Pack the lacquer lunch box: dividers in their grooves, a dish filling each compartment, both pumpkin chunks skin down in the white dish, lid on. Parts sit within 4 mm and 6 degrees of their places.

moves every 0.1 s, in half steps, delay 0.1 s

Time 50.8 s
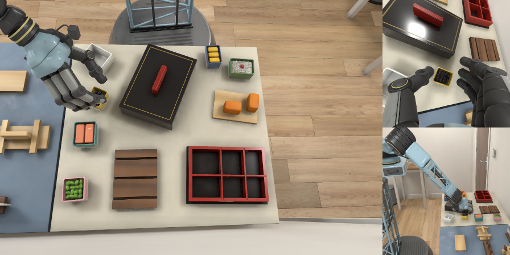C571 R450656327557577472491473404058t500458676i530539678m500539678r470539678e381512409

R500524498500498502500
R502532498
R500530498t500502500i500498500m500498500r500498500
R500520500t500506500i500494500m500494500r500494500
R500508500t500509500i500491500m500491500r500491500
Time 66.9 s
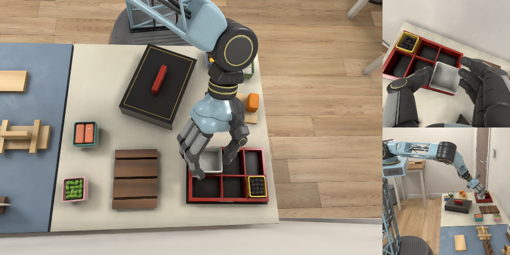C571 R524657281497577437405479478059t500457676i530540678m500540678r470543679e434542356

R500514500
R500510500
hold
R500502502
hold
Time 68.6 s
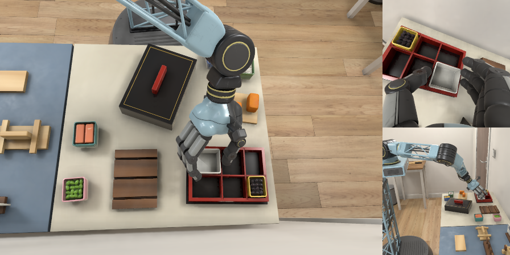C571 R524660281497577437405479478075t500450676i530548678m500548678r470551679e435544356

R500498500
R500488502
R502476506t500502500i500498500m500498500r500498500e488486505
R502464526500498500500t500506500i500495500m500495500r500495500e485482507
R504460552t500509500i500491500m500491500r500492500
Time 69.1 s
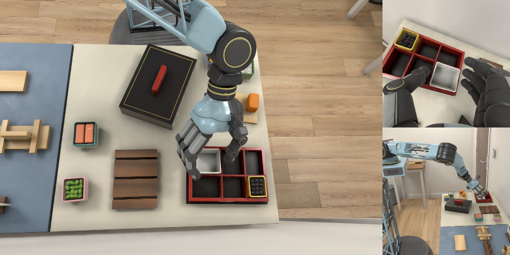C571 R525656283498577437405479477075t500449676i530549678m500548678r470549678e433541357

R507466587496494502500t500511500i500489500m500489500r500489500
R510476611494492504500t500511500i500489500m500490500r500489500e479492508
R510490625494492506500t500503500i500498500m500499500r500498500e485504507
R510496629494492506500t500501500i500499500m500499500r500499500e494510502
R510500629494490506500t500502500i500497500m500497500r500498500e502518500
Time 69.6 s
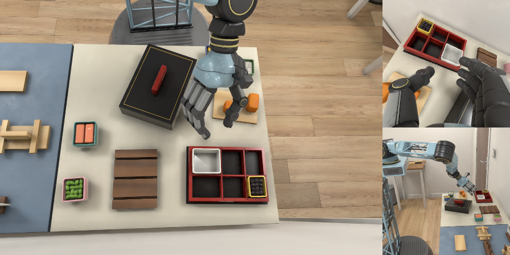C571 R527651310500574433407475473056t500460676i530539678m500539678r470539678e429539359

R510502631494490506500i500498500m500498500r500499500e510526497
R512502629494490506500t500504500r500498500e515534493
R512502631492490505500t500502500i500499500m500498500r500498500e529540488
R512506631492492505500t500503500i500498500e533552484
R512506627494492506500t500501500i500499500r500498500e547558484
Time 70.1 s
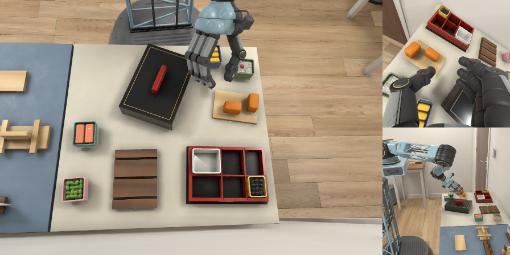C571 R530651343503569428411469466050t500463676i530536678m500536678r470537678e433547357

R509514613496494504500e547566488
R507520593496494504500e543562489
R505526561
R504526530
R501516510
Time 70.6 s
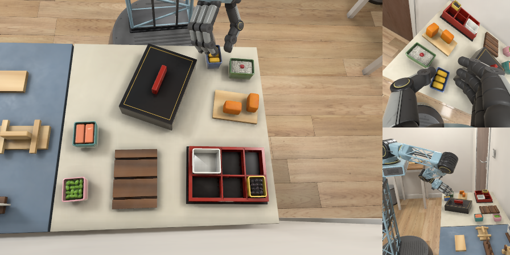C571 R531655363505567426413466464048t500463676i530535678m500535678r470536678e442561355

hold
hold
R500500500
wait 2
R502514498
R502526496498500500500
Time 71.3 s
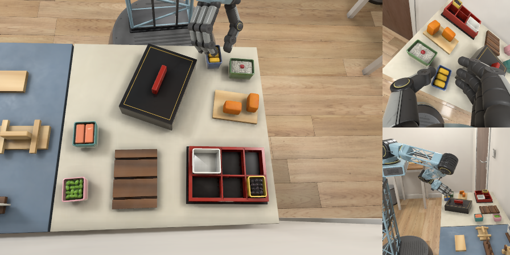C571 R531656363504567426413466464048t500463676i530535678m500535678r470536678e443562355

R502532496
R500528498t500502500i500498500m500498500r500498500
R500520502t500506500i500494500m500494500r500495500
Rt500509500i500491500m500491500r500492500
R500502500t500506500i500494500m500495500r500490500
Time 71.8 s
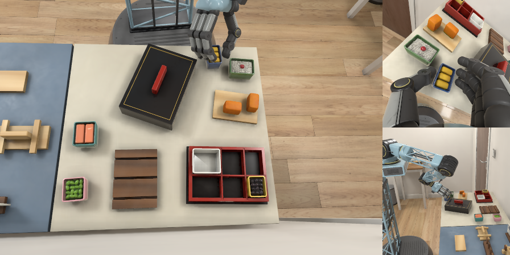C571 R532663363504567426413466464042t500466676i530532678m500532678r470533678e444566355

Rt500506500i500494500m500495500r500495500
Rt500505500i500495500m500496500r500495500
Rt500503499i500499500m500499500r500500499
Ri500500499m500500499r500499499
hold
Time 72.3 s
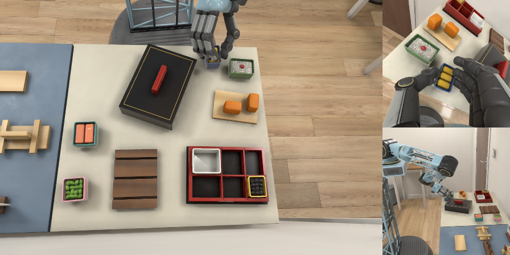C571 R532663363504567426413466464030t500472676i530525678m500525678r470528678e444566355

Rt500504499i500498499m500498499r500495499
Ri500498500m500498500
R500496500
R500486500
R500474498
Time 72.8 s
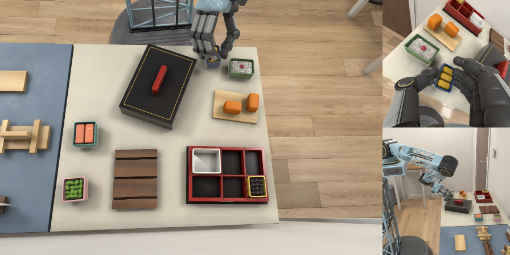C571 R532663363504567426413466464028t500472676i530524678m500524677r470528678e444565355

R503452492
R506436478e484452497
R516440449500502502500e484446495
R524458420500504500500e488446495
R532478398500504500500e496452494
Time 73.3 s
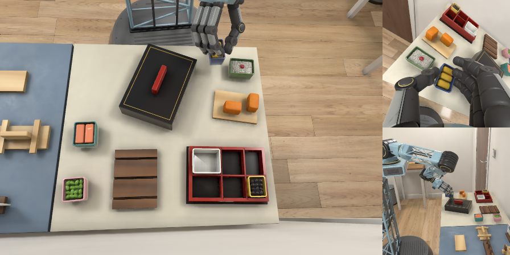C571 R534650356503567426413465465028t500472676i530523678m500524677r470528678e442554354

R532490390500504500500e502462494
R535496388e510474495
R535496388500504500500e511478493
R535494388
R533496388500504498500
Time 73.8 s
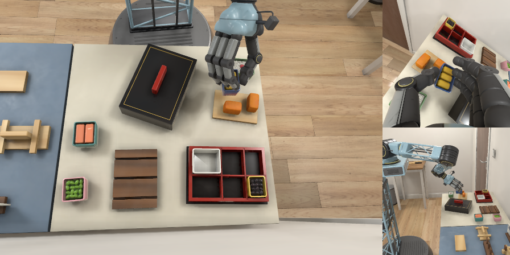C571 R542648328500567426412465468028t500472676i530523678m500524677r470528678e445546352

R535496388e525488492
R535496388498502500500e529492490
R533496388498502500500e529494490
R532498390500504500500e537498489
R530500396e533502490
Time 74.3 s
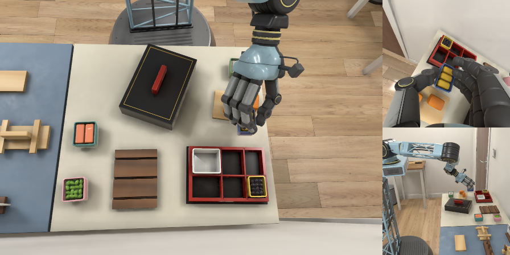C571 R551647299498567426411465471028t500472676i530523678m500524677r470528678e453544349

R529504410
R519508437498500498500
R511512465
R503510486
hold
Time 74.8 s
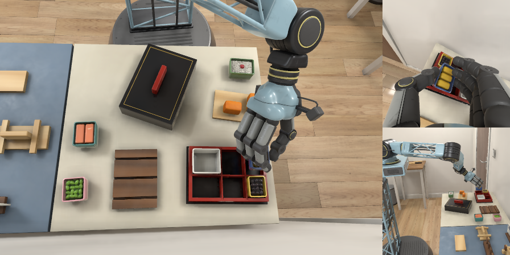C571 R556648282497567426410466472028t500472676i530523678m500524677r470528678e458546348

hold
hold
hold
R502510500
R504520502500498500500
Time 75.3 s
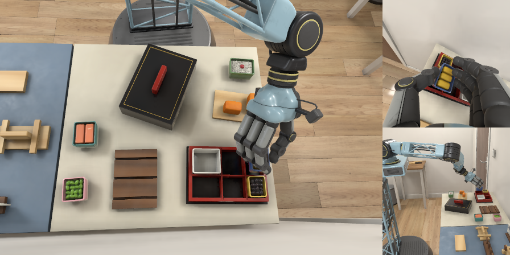C571 R556649282498567426410466472028t500472676i530523678m500524677r470528678e458546348

R504526502500496500500
R502524502
R500520502
R502516502e500518502
R500514500
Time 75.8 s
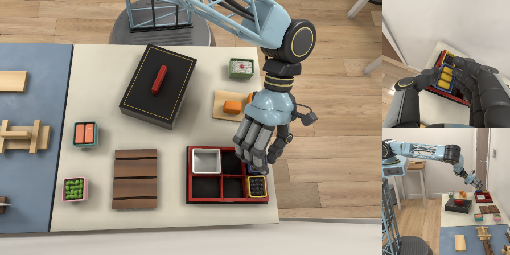C571 R557655282499567426411466470028t500472676i530523678m500524677r470528678e459550348

R500516500
R500518500
R502516500
R500512500
R500510502
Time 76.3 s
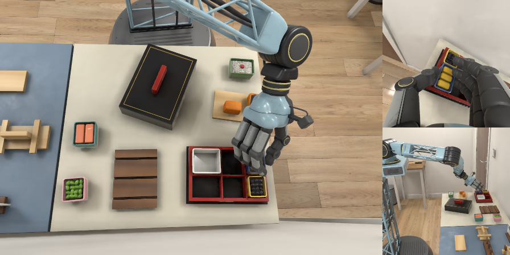C571 R557659282499567426411466471028t500472676i530523678m500524677r470528678e460553348

hold
hold
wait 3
R500502500t500501500r500498500
Rt500501500r500499500
Rt500499500i500501500m500501500r500501500
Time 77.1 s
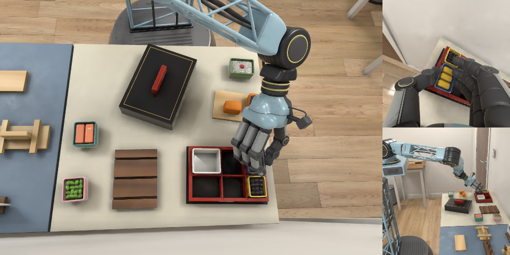C571 R557660282499567426411466471028t500472676i530523678m500524677r470528678e460554348

hold
Rt500498500i500502500m500502500r500501500
Rt500498500i500502500m500502500r500501500
Rt500494500i500506500m500506500r500505500
Rt500490499i500509500m500509500r500508499
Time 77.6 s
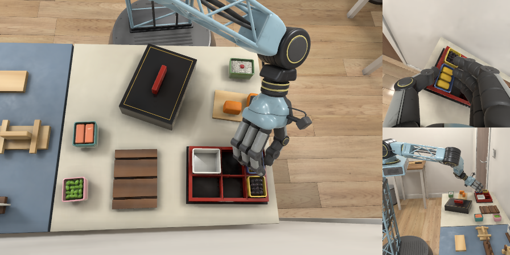C571 R557660282499567426411466471032t500470676i530525678m500526677r470530679e460554348

Rt500490499i500509500r500506499
Rt500495500r500502500
Rt500499500
R498490502m500501500
R497480510t500498500i500503500m500504500r500502500
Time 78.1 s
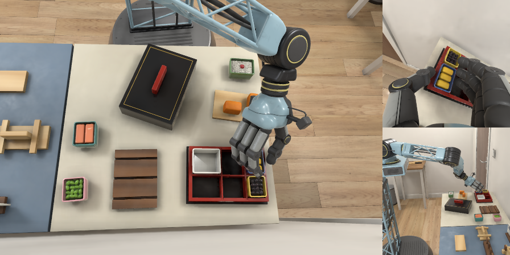C571 R557660282499567426411466471049t500462676i530535678m500534678r470536678e460553348

R497470534t500495500i500507500m500507500r500506499
R497470562500502500500t500491500i500510500m500510500r500509499e482488503
R495476592500504498500t500489500i500511500m500511500r500511500e480500504
R491486614500508496500t500489500i500510500m500510500r500510500e479516506
R493494624498510494500
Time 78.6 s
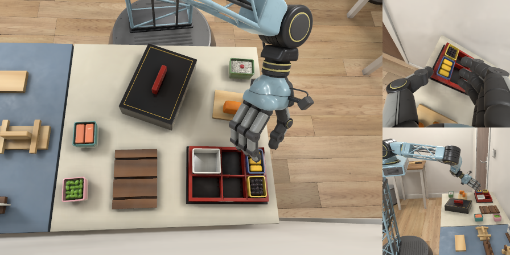C571 R556654297499567426410467472068t500453676i530545678m500545678r470545678e456552349

R492498628498510494500t500496500
R492500628498510494500e502536504
R492500628498510494500e506544504
R492502630498510496500e514550503
R492502626498510496500e522552504
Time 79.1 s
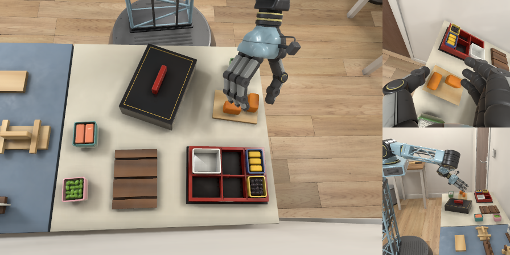C571 R554653329497566425406473480078t500448676i530550678m500550678r470550678e456561350

R493506614500508496500e526554506
R495508596500506496500e526550506
R495512566e522538506
R497512538
R499508516
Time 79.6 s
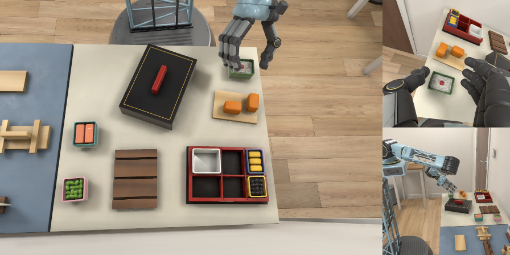C571 R552655352496566425404476484078t500448676i530550678m500550678r470550678e461571351

hold
hold
hold
hold
R500512500498502500500
R500526500
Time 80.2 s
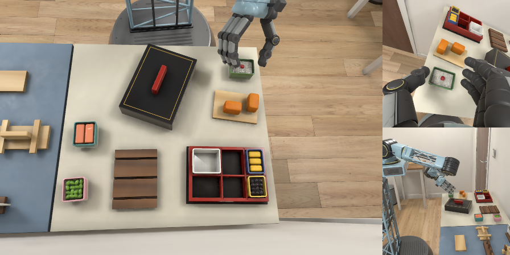C571 R552656353495566425404476485078t500448676i530550678m500550678r470550678e461572352

R502532500
R500528498t500502500i500498500m500498500r500498500
R500518500t500506500i500495500m500495500r500495500
Rt500509500i500491500m500491500r500491500
R500502500t500505500i500495500m500495500r500495500
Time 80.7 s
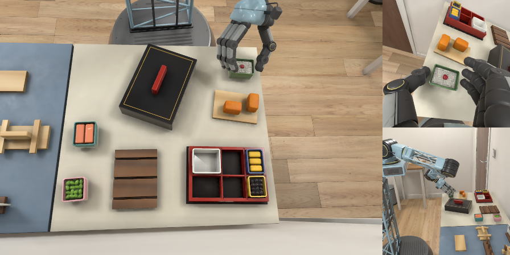C571 R552662353495565425404476485070t500452676i530546678m500545678r470546678e463575352

Rt500505500i500495500m500495500r500495500
Rt500499500i500495500m500496500r500495500
Rt500500501i500500501m500500501r500500501
Rt500503500i500500501m500500501r500499500
Ri500501500m500501500r500501500
Rt500504499i500499499m500499499r500498499
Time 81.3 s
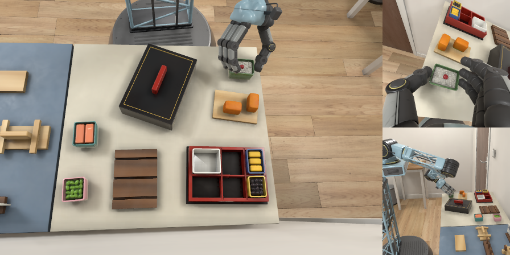C571 R552662353495566425404476485063t500456676i530542678m500542678r470543678e463575352

hold
R500498500i500499500m500499500r500496500
R500488500
R500474500
R497454492m500499500e484474495
R492438479e472460494
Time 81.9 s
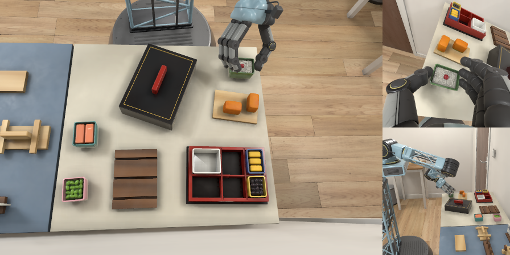C571 R552659353495566425404476485061t500456676i530541678m500540678r470543678e462572352

R484434451500498500500e456442497
R477442428
R471460406
R468474397
R464488393e439452513
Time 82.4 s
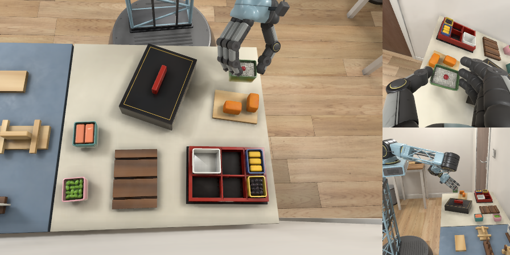C571 R547646337495566425404475485061t500456676i530540678m500540678r470543678e449556352

R464492391500498500500e441458516
R464496391e449460514
R464494391e459462513
R464496393500498498500e459470515
R462496391e467474514
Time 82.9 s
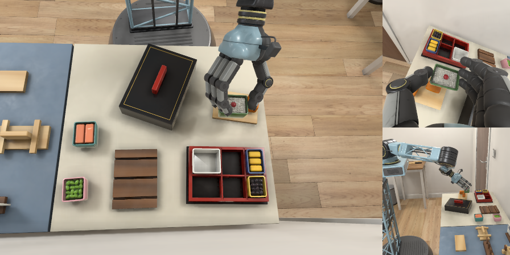C571 R538644309495566425405475484061t500456676i530540678m500540678r470543678e437547355

R464498391e475478510
R464498391498498500500e479482508
R466500393
R464502393500498500500
R469508401e496496502
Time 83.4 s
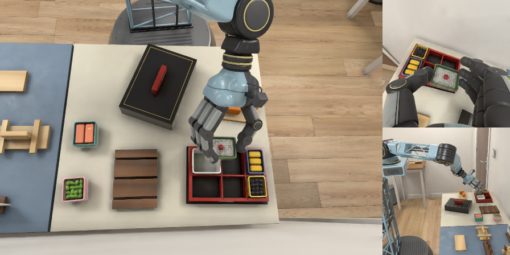C571 R529644282497566425405475483061t500456676i530540678m500540678r470543678e433542356

R472516416
R482522446
R492524473
R500518494
R500508500498498500500
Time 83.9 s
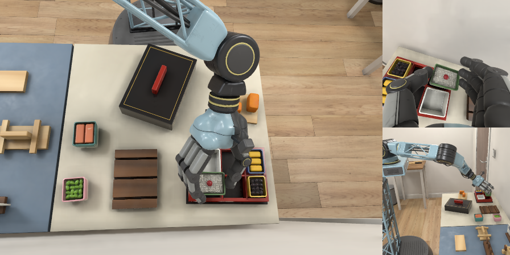C571 R524648266497566425405475482061t500456676i530540678m500540678r470543678e434544356

hold
hold
hold
R502508502
R504514502
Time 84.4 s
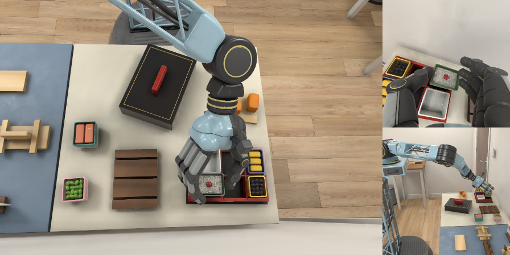C571 R524649266498565424405475482061t500456676i530540678m500540678r470543678e434545356

R504520502
R504520502
R502518502
R502516502
R500516500
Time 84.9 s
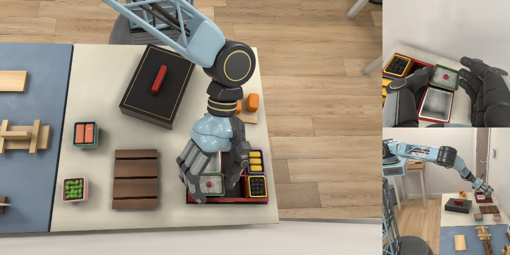C571 R524653266498565424405475482061t500456676i530540678m500540678r470543678e435548356

R500518500500498500500
R500520500e500520502
R500520502
R500516502
R500510500
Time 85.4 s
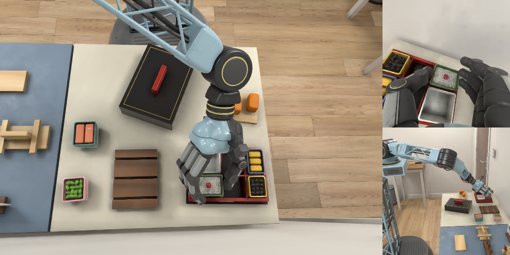C571 R524658266498565424405475481061t500456676i530540678m500540678r470543678e436552356

R500506500
hold
hold
hold
hold
